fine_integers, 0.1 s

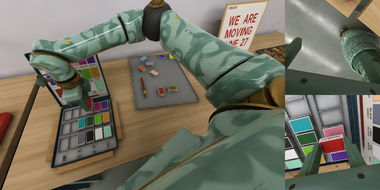R 490 -23 63, -2 -1 -100, 93 -38 -1, 43. L 324 404 193, 0 0 -100, 0 -100 0, 110. Base. Head -39 53. Camera 162 -47 435, 47 -38 -80, -63 -78 0
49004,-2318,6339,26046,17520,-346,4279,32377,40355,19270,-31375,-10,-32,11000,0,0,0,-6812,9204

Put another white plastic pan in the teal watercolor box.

50653,634,5388,26079,17492,-189,2978,32359,40333,19281,-31392,-10,-32,11000,-3,-8,0,-6782,9200
